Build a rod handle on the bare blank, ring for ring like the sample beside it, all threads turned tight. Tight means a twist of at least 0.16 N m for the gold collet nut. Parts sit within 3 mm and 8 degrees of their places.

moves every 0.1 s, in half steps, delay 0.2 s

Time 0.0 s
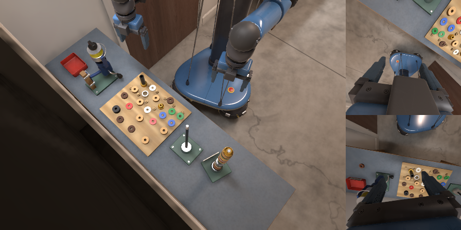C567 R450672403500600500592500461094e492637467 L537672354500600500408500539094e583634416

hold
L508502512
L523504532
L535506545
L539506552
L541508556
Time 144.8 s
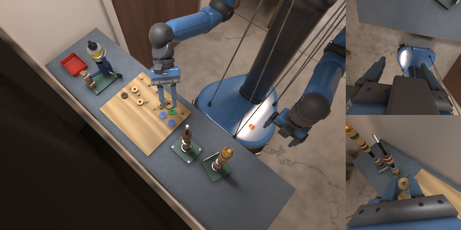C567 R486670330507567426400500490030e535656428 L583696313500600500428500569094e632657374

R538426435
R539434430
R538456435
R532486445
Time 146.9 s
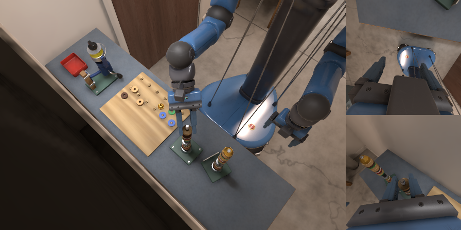C567 R500665305508567426401500490030e532653413 L583696313500600500428500569094e632657374

hold
hold
hold
hold
R500500500500500500512
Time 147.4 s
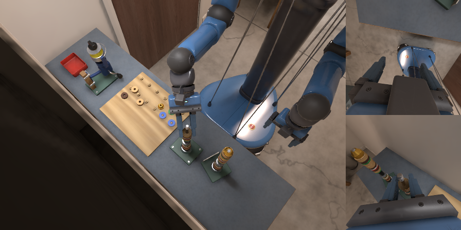C567 R500669305508567426401500490030e533654415 L583696313500600500428500569094e632657374

hold
hold
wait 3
R496498516
R491498546
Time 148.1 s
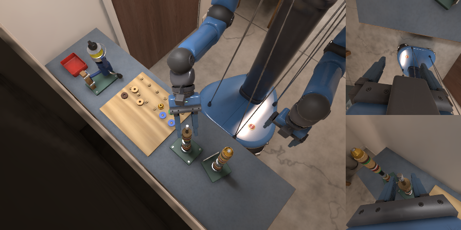C567 R500669305508567426401500490042e533654415 L583696313500600500428500569094e632657374

R476508568500506500500
R454528574500514500500
R438544574500520500500
R428552567500522500500
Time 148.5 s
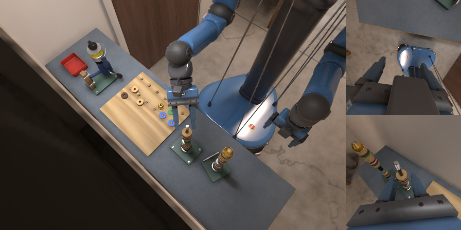C567 R497670314506567426400500492042e535655422 L583696313500600500428500569094e632657374

R425558561500524500500
R425560561500524500500
R426558563500524500500
R426556563501524501500
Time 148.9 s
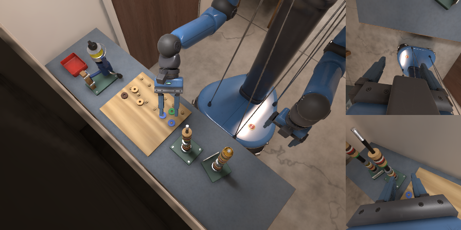C567 R482681329494567426400500508042e539657431 L583696314500600500428500569094e632657374

R426558563501524501500
R425558564500524500500
R425558564501524501500
R424556563501524501500
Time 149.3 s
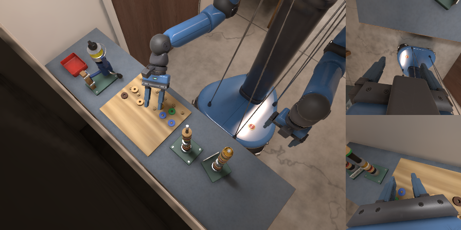C567 R466694343481567428403500526042e540657434 L583696313500600500428500569094e632657374

R436554552500522500500
R459550536500514500500
R480536519501508501500
R492514506
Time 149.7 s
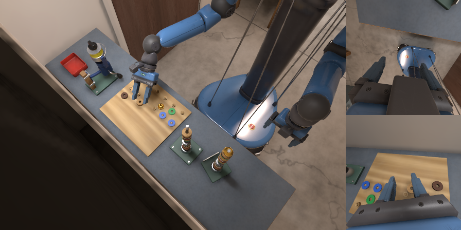C567 R450707356469567432409501542042e538657434 L583696313500600500428500569094e632657374

hold
R500498500
hold
hold
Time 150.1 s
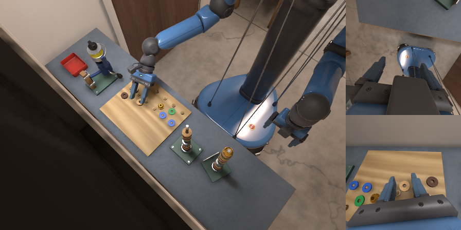C567 R447711359467567434411500545042e537657434 L583696313500600500428500569094e632657374

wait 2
R503514497
R504528498
R503532500
R500526500
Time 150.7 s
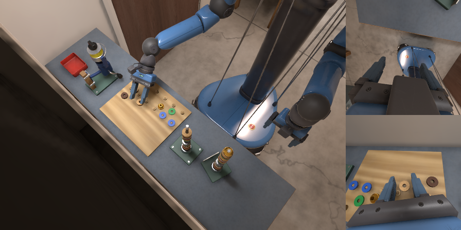C567 R447713359466567434411500545042e537657434 L583696313500600500428500569094e632657374

R500514500
hold
hold
hold
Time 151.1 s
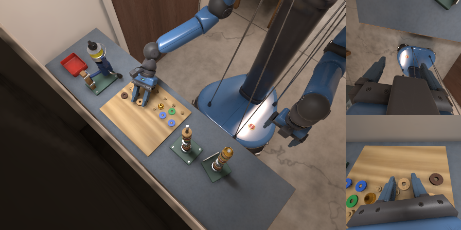C567 R448718358467567434411500545042e535657433 L583696313500600500428500569094e632657374

hold
R500500500500500500484
hold
hold
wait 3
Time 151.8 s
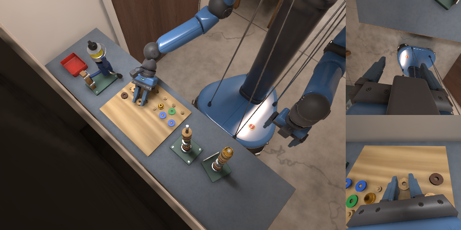C567 R448718358466567434411500545029e535657433 L583696313500600500428500569094e632657374

R500494500
R500482500
R504468496500498500500
R511454491500496500500
R523440478500492500500
